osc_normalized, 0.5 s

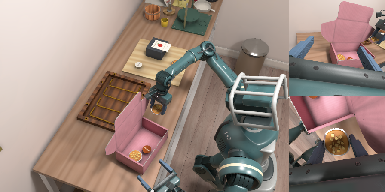R 470 -82 158, 6 15 -99, 90 -43 -1, 60. L 423 295 229, 80 -59 -7, -60 -80 -5, 110. Base. Camera 319 869 1436, 14 -62 -77, -97 -23 0

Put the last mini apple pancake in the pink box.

[0.087, 0.520, -0.088, 0.002, 0.001, 0.161, -0.08, 0.000, 0.000, 0.000, 0.000, 0.000, 0.000, -1.00, 0.000, 0.000, 0.000]
